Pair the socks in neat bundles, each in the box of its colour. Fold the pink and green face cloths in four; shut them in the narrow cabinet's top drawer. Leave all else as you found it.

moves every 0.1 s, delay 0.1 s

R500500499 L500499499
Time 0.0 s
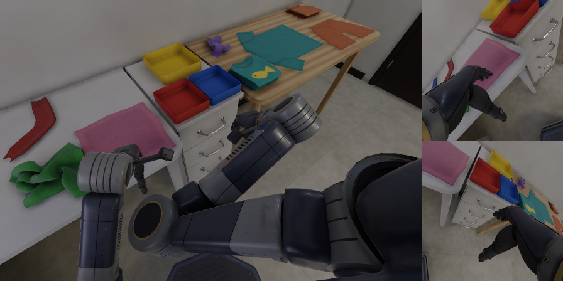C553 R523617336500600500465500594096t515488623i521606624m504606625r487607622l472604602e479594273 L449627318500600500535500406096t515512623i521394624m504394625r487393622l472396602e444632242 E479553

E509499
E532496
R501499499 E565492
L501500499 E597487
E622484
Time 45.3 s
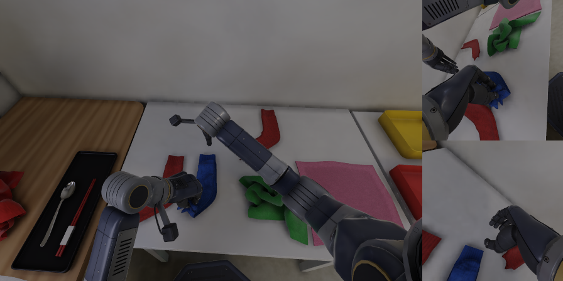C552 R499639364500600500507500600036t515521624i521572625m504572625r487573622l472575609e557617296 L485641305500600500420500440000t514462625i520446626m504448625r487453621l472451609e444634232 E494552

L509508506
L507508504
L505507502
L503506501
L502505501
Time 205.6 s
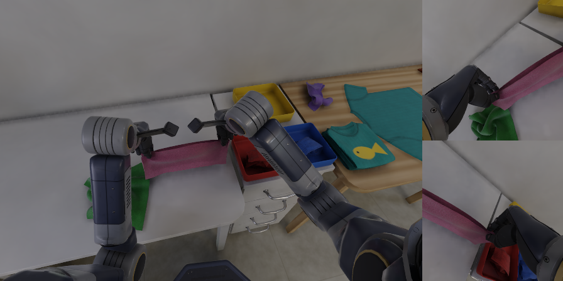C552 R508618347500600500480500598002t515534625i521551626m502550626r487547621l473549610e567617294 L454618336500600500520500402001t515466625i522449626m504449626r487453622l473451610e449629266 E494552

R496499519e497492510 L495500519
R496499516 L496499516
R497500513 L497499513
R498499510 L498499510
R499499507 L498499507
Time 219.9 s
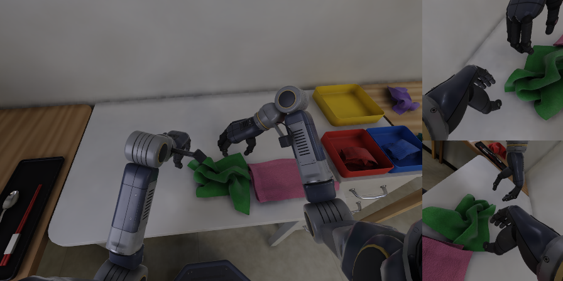C552 R520633344496600500400496496052t515514624i521580626m504581625r487581622l472583609e568621287 L478633340500600503478503403044t515482624i521424625m504423625r488423621l473421609e450632257 E494552

R496501505500492500500 L509501507
R497501503500494500500 L506501504500501499500
hold
R500499500 L500499500500500500500
hold
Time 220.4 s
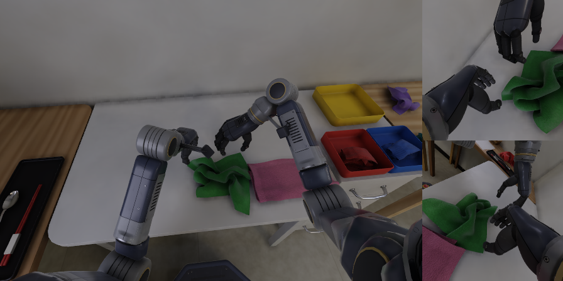C552 R518635347497600499402497482052t515514624i521580626m504581625r487581622l472583609e568617292 L482634343501600503475503403044t515482624i521424625m504423625r488423621l473421609e452631260 E494552

hold
R500504499 L500504500
R499508499 L501509501
R499513499 L502514501
R499517499e502503495 L502517501
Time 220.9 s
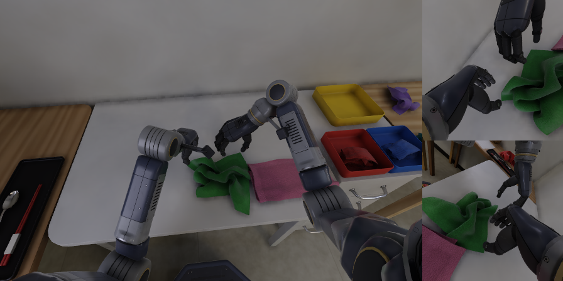C552 R518636347497600499402497482052t515514624i521580626m504581625r487581622l472583609e568618292 L483636344501600502475503403044t515482624i521424625m504423625r488423621l473421609e451631260 E494552

R499519499 L501518500
R500518499 L501517500
R499516499 L500514500
R499513498 L500512499
R500510499 L499509499
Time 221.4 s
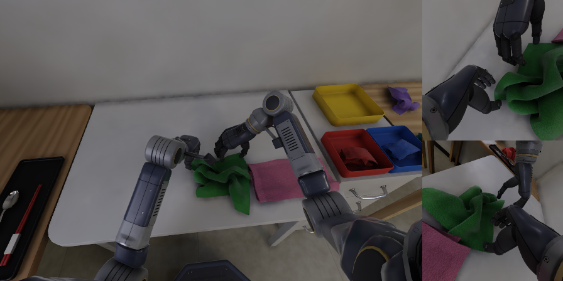C552 R518646347497600499402497482052t515514624i521580626m504581625r487581622l472583609e568620288 L484646345501600502475502403044t515482624i521424625m504423625r488423621l473421609e450632255 E494552

R500507499 L499506499
hold
hold
L500500500
hold
Rt500505500i500496499m500496500r500495500l500496500 Lt500496500i500504500m500504500r500504500l500503500
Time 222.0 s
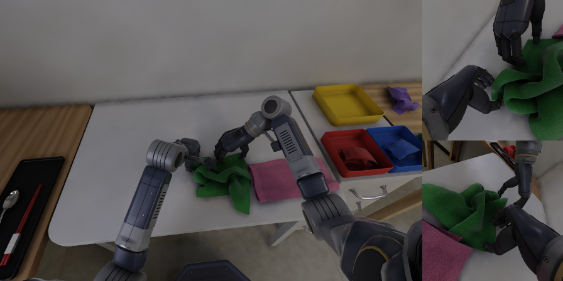C552 R518649348497600499402497482052t515514624i521580626m504581625r487581622l472583609e568621288 L483649345501600502475503403044t515482624i521424625m504423625r488423621l473421609e450633254 E494552

Rt500506500i500495500m500495500l500495500 Lt500495500i500505500r500505500l500504500
Ri500495500r500495500l500495500 Lm500505500
Ri500496500m500495500r500494500l500495500 Lt500496500i500505500m500504500r500505500l500504500
Rt500504500i500495500m500495500r500494500l500495500 Lt500497500i500505500m500504500r500504500l500504500
Rt500504500i500495500r500494500l500495500 Lt500497500i500505500m500504500r500504500l500504500
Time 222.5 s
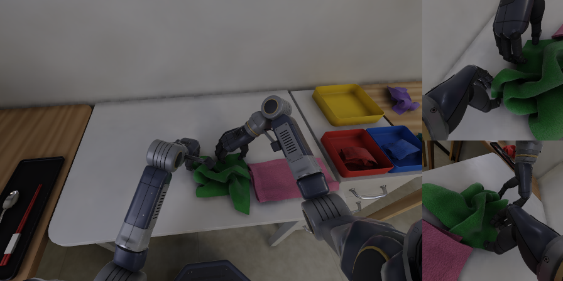C552 R518649348498600500402498482042t515517624i521575625m504574625r487573622l472576609e568621288 L483649345501600502475503403032t515477624i521430625m504430625r488430621l473426609e450633254 E494552

Rt500499500i500495500m500495500r500494500l500495500 Lt500497500i500505500m500504500r500504500l500504500
Ri500495500m500496500r500494500l500495500 Lt500496500i500505500m500504500r500504500l500505500
Ri500495500m500496500r500494500l500495500 Lt500496500i500505500m500504500r500504500l500505500
Ri500495500m500496500r500494500l500495500 Lt500496500i500505500m500504500r500504500l500505500
R500503499i500495500m500496500r500494500l500495500 Lt500496500i500505500m500505500r500504500l500506500
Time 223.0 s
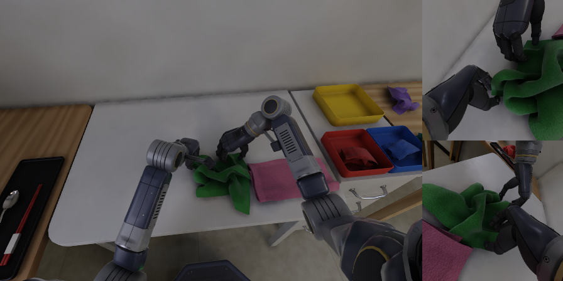C552 R518649348497600499402497482036t515517624i521567625m504568625r487563622l472568609e568621288 L483649345501600503475503403020t515472624i521438625m504436625r488436621l473434609e450633254 E494552

Ri500495500m500496500r500494500l500495500 Lt500496500i500505500m500505500r500504500l500506500
Ri500495500m500496500r500494499l500495500 Lt500496500i500505500m500505500r500504500l500506500
Ri500494500m500496500r500494499l500495500 Lt500496500i500505500m500505500r500504500l500506500
Ri500494500m500496500r500494500l501495500 Lt500496500i500506500m500505500r500504500l500506500
Ri500494499m500496500r500495500l501495500 Lt500495500i500506500m500505500r500505500l500506500
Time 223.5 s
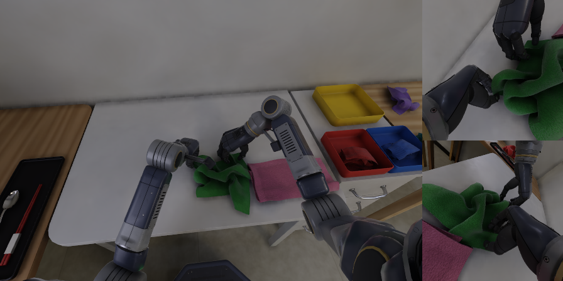C552 R518649348497600499402497482029t515517624i521560626m504561625r487554621l472560609e568621288 L483649345501600503475503403007t515466624i521446626m504443625r488442621l472443610e450633254 E494552

Ri500494499m500496500r500495500l500495500 Lt500495500i500506499m500505500r500505500l500506500
Ri500495500m500496500r500495500l500495500 Lt500495500i500506498m500505500r500505500l500505500
Ri500496500m500496500l500495500 Lm500506500r500505500
Ri500495500m500496500l500495500 Lt500496499i500503499m500502499r500505500
Ri500495499m500496500 Lt501482494i499511496m500505497r500504500
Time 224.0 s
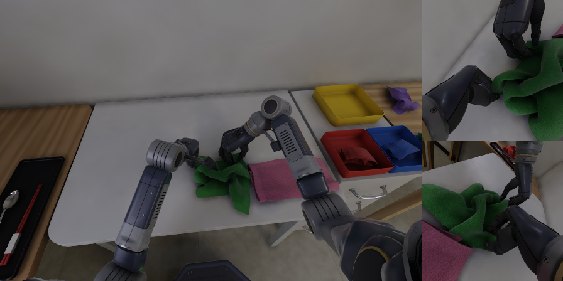C552 R518649348497600499402497482022t515517624i521552625m504555625r487547622l472552609e568621288 L483649345501600503475503403001t515465626i521449626m504449627r488450622l472451610e450633254 E494552

Ri500495499m500496501 Lt503469487i498518492m501508495
Rm500496500 Lt504461480i497523489m501511494
Rm500495500
Rt501513499i500498499m500499499
Rt502527495i499491496m501496498 Lt505463481
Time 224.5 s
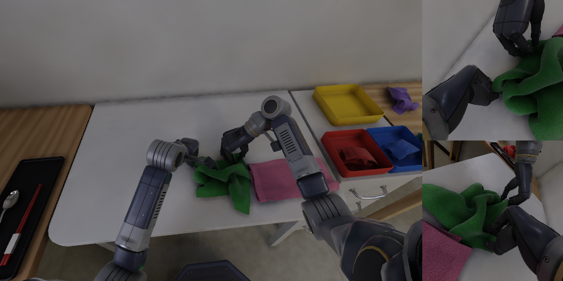C552 R518649348497600499402497482015t515517624i521547625m504548625r487547622l472549609e568621288 L483649345501600503475503403000t515462625i521449626m503450626r488453622l472451610e450633254 E494552

Rt503538488i498485492m501494496
Rt504536486i497483491m501492496
Rm500491496
hold
Rt504532487m501490496
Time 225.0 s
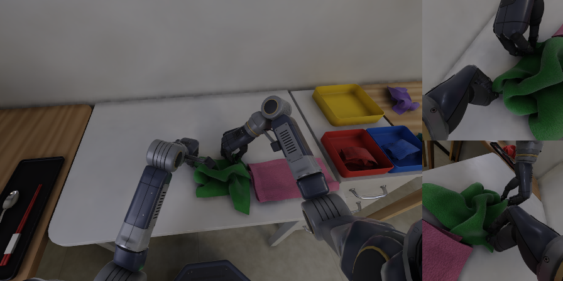C552 R518649348497600499402497482000t516531623i522546624m503547624r487547622l472549609e568621288 L483649345501600503475503403000t515462625i521449626m503450626r488453622l472451610e450633254 E494552

Rt503533486
hold
Rt503533486
hold
R500501498 L500499499
R499497498 L499496499500501500500
R499492498500502501500 L499491499501502500500
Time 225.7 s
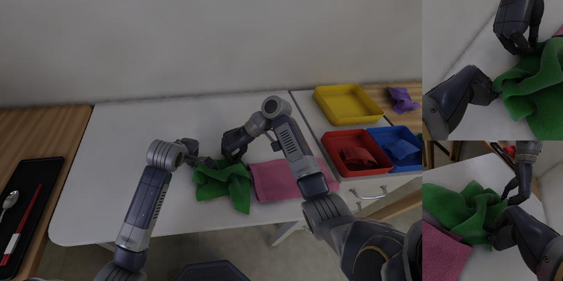C552 R518649348497600499402497482000t516532623i522547625m503546625r487547622l472549609e568621288 L483649345501600502475503403000t515462625i521449626m503450626r488453622l472451610e450633254 E494552

R498485498500503501500 L497486497501503500500
R498480497501504501500 L496482495501504500500
R498479496501505502500t503533485 L494481495502506500500
R498480495501505503500 L493481494503507501500
R497480494502505503500 L492481493503506501500
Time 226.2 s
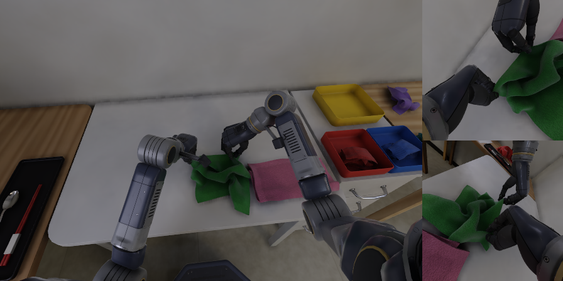C552 R517641347495600500401495488000t516533623i522547625m503545625r487546622l472549609e568621287 L482641343501600505468505405000t515462625i521449626m503450626r488453622l472451610e450632255 E494552

R497481493502506503500 L491481492503506501500
R497484493501505502500 L491483492503506501500
R497487494501504502500 L491487493503505500500
R497491495501503502500 L493490494502504500500
R498493496501502501500 L495493495501503500500
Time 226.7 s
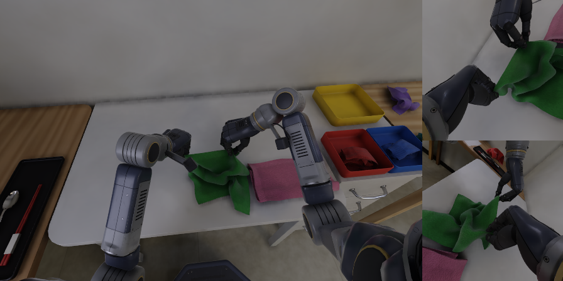C552 R515632344490599504401490498000t516533623i522548625m503545625r487547622l472549609e567623285 L477632340500599511458510410000t515462625i521449626m503450625r488453622l472451610e449633255 E494552

R499496497 L497496498
hold
hold
hold
hold
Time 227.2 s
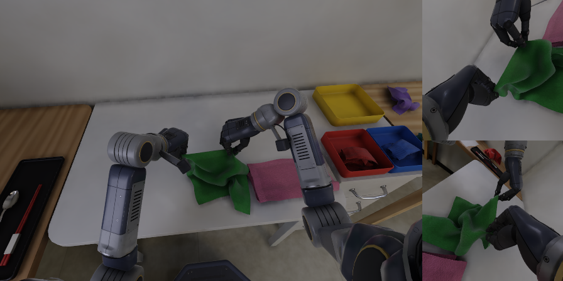C552 R515630343489599505401489499000t516533623i522548625m503545625r487547622l472549609e567623284 L476630339500599512455511411000t515462625i521449626m503450625r488453622l472451610e448633255 E494552

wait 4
R498493495501502501500 L497493495502502500500
R496485492502504503500 L495486492504503501500
R494478488504506504500 L492478488505505501500
R493473485505507505500 L491472485506506500500
R492470484505507506500 L491470484507507500500
